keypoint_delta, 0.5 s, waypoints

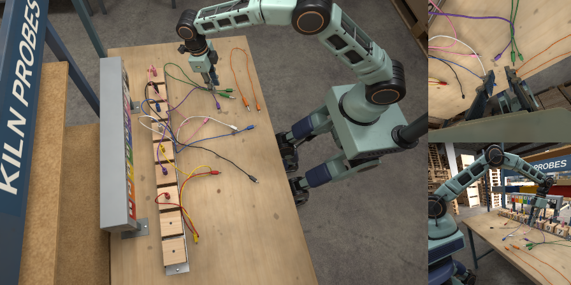R 34 867 639, 31 95 -9, 25 1 97, 30. Base. Camera 1008, 4 91 41, 100 -4 0

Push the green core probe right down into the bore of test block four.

R489588574546473479555473476 B500500500
